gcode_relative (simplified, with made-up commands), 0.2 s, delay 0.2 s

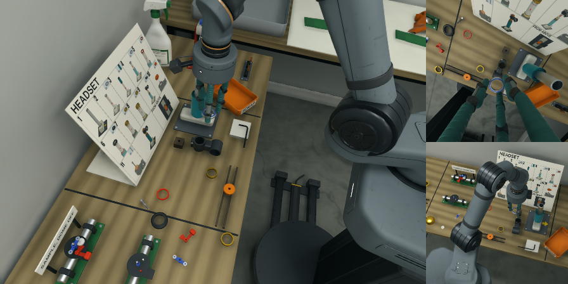R 531 -24 206, -1 0 -100, 98 -20 -1, 39. Base. Camera 341 475 792, 19 -56 -81, -90 -42 8

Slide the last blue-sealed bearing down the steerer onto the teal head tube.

G91 G1 X26.9 Y-35.6 Z9.3 A0.0 B0.0 C0.0 S33.8
